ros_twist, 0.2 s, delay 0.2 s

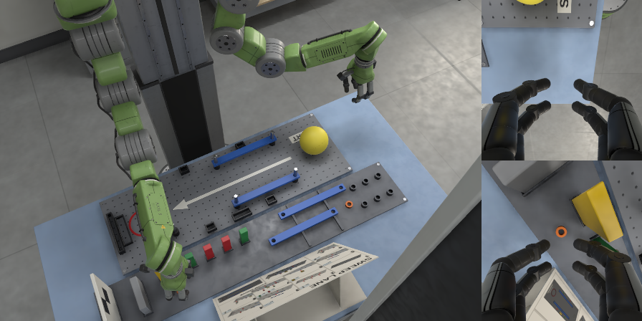R 596 -255 81, -1 0 -100, -87 49 1, 32, tips 18 -23 146, 18 24 147, -18 23 146, -18 -24 146. L 259 533 140, 0 0 -100, -100 1 0, 31, tips 18 24 147, 18 -24 146, -18 -24 146, -18 23 146. Base. Camera 1010 -187 1325, -49 18 -85, 42 91 -5

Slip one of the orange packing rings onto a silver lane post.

right_twist: {linear: {x: -0.002, y: 0.001, z: 0.001}, angular: {x: 0.00, y: 0.00, z: 0.00}}
right_gripper: {position: 0.032}
right_thumb: {thumb_x: 0.000, thumb_y: 0.000, thumb_z: 0.000}
right_index: {index_x: 0.000, index_y: 0.000, index_z: 0.000}
right_middle: {middle_x: 0.000, middle_y: 0.000, middle_z: 0.000}
right_ring: {ring_x: 0.000, ring_y: 0.000, ring_z: 0.000}
left_twist: {linear: {x: 0.000, y: 0.000, z: 0.000}, angular: {x: 0.00, y: 0.00, z: 0.00}}
left_gripper: {position: 0.031}
left_thumb: {thumb_x: 0.000, thumb_y: 0.000, thumb_z: 0.000}
left_index: {index_x: 0.000, index_y: 0.000, index_z: 0.000}
left_middle: {middle_x: 0.000, middle_y: 0.000, middle_z: 0.000}
left_ring: {ring_x: 0.000, ring_y: 0.000, ring_z: 0.000}
cmd_vel: {linear: {x: 0.000, y: 0.000}, angular: {z: 0.00}}
